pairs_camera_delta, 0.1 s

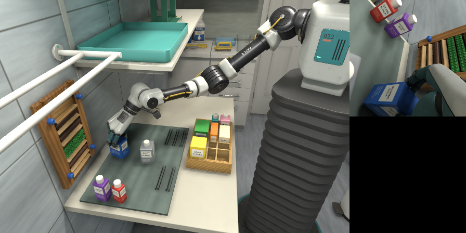R -235 98 972, -34 67 66, -49 47 -73, 39, tips 15 19 124, 24 73 125, 6 73 125, -10 41 57, -22 41 52. Base. Camera 696, -2 -84 -54

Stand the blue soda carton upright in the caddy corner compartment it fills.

position x=+4 y=-18 z=-26 rotation rx=+0.0 ry=-1.2 rz=-0.9 grip=-15 thumb thumb_x=+1 thumb_y=+17 thumb_z=-3 index index_x=-1 index_y=-9 index_z=-2 middle middle_x=+0 middle_y=-8 middle_z=-2 ring ring_x=+0 ring_y=+1 ring_z=-1 little little_x=+0 little_y=+0 little_z=+0 | base forward=+0 left=+0 turn_left=+0.0
